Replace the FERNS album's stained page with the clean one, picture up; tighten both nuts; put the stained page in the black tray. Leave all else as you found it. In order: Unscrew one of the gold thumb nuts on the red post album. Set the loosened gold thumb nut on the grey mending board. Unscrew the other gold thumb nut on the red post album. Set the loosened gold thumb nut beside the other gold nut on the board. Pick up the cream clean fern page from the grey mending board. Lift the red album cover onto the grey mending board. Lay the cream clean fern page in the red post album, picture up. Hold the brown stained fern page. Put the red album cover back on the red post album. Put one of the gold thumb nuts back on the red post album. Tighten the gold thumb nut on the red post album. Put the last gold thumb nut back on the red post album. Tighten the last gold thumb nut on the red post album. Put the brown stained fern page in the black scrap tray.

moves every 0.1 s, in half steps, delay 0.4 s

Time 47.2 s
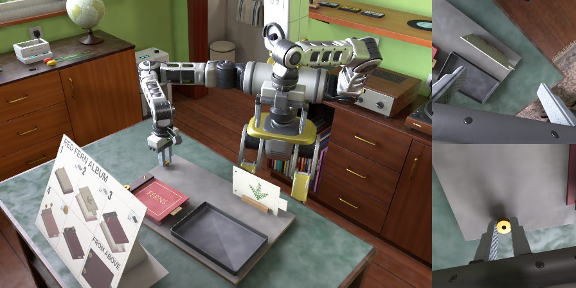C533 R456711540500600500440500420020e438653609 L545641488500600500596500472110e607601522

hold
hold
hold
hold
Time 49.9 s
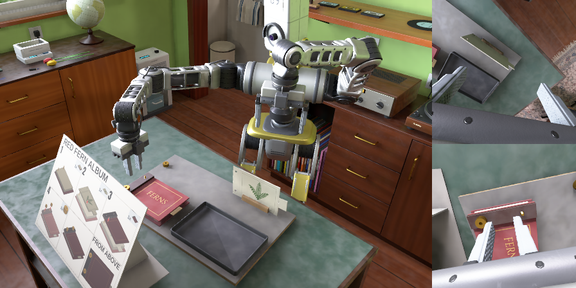C533 R434693503501600501575499566030e446646572 L545641488500600500596500472110e607601522

hold
hold
hold
R500514500
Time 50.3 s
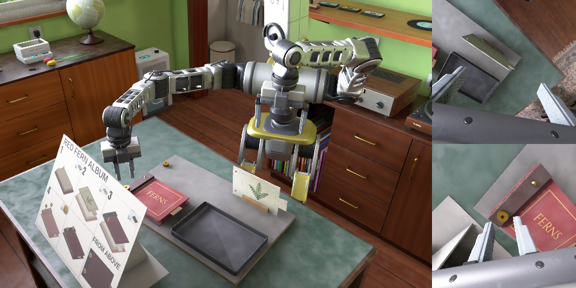C533 R430692497501600500597499524030e450645565 L545641488500600500596500472110e607601522

R500530500
R500544500
R500546500
R500536500
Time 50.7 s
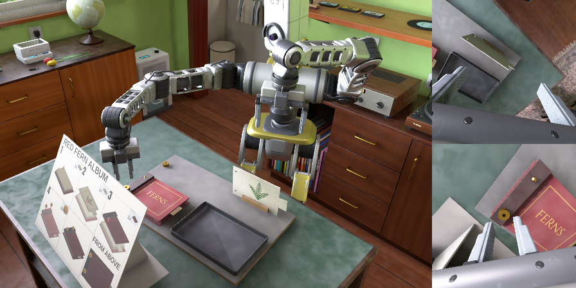C533 R429693496500600500597500523030e450646565 L545641488500600500596500472110e607601522

R500520500
R500510500500502500500
R500502500500502500483
R500500500
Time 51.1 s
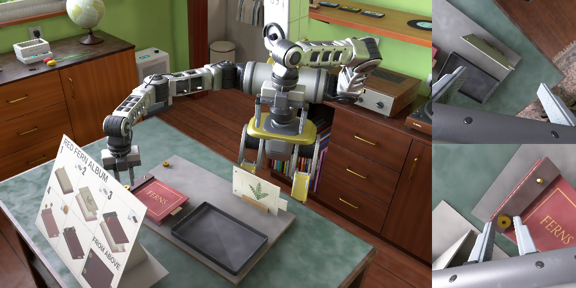C533 R429702496500600500597500524030e449650566 L545641488500600500596500472110e607601522

hold
hold
R500500500500492500500
R500500500500450500492
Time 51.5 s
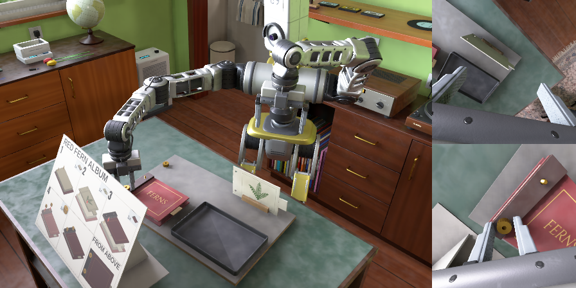C533 R429704496500600500597500523020e449650566 L545641488500600500596500472110e607601522

R500500500500406500500
R500500500500386500500
R500500500500382500500
R500500500500382500500
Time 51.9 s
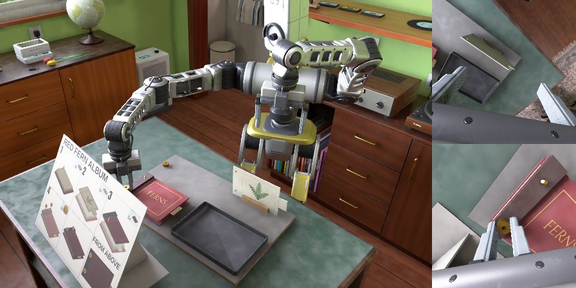C533 R429704496500600500595500530020e449650566 L545641488500600500596500472110e607601522

R500500500500382500500
R500500500500382500500
R501500502500382500500e499492503
R501500502500384500500
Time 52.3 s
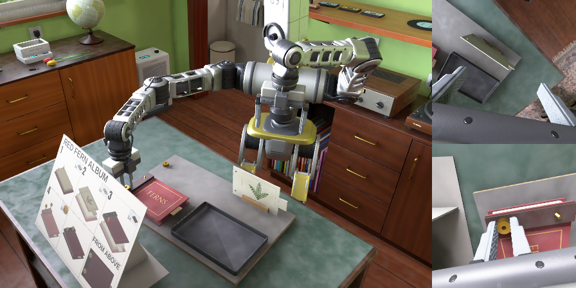C533 R429704496500600500540500592020e449651566 L545641488500600500596500472110e607601522

R501500502500384500506
R500500500500382500500
R500500500500382500500
R500500500500382500500
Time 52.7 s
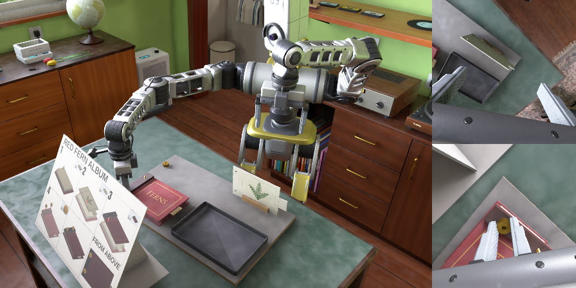C533 R429704496500600500453500588020e449650566 L545642488500600500596500472110e607601522

R500500500500382500500
R500500500500382500500
R500500500500382500500
R500500500500384500500
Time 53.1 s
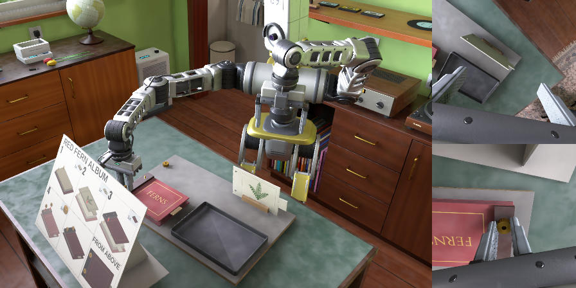C533 R429704496500600500402500519020e449650566 L545641488500600500596500472110e607601522

R500500500500384500500
R500500500500382500500
R500500500500382500500
R500500500500382500500
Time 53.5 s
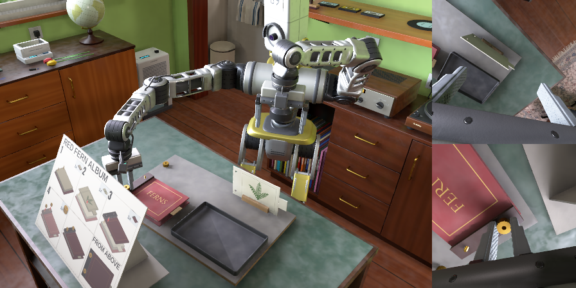C533 R429704496500600500424500435020e449651566 L545641488500600500596500472110e607601522

R500500500500382500500
R500500500500382500500
R500500500500390500510
R500500500500432500500
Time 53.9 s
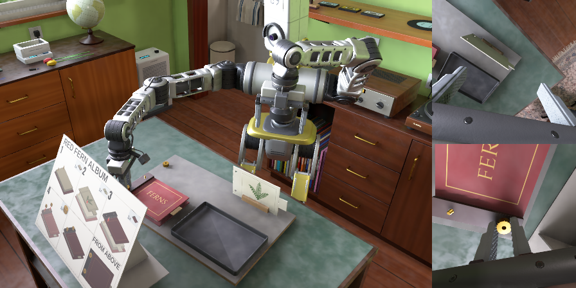C533 R429704496500600500503500400020e449651566 L545641488500600500596500472110e607601522

hold
hold
R500500500500508500500
R500500500500550500500
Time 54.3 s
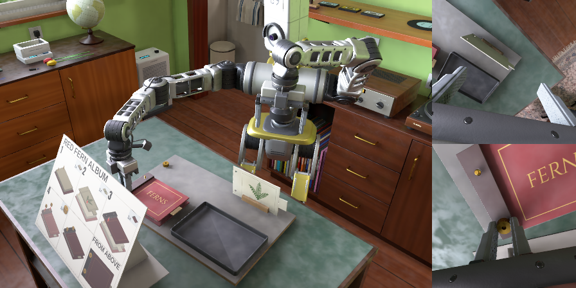C533 R429704496500600500575500434030e449651566 L545641488500600500596500472110e607601522

R500500500500594500500e500492500
R500500500500614500500
R500498500500618500500
R500500500500618500500
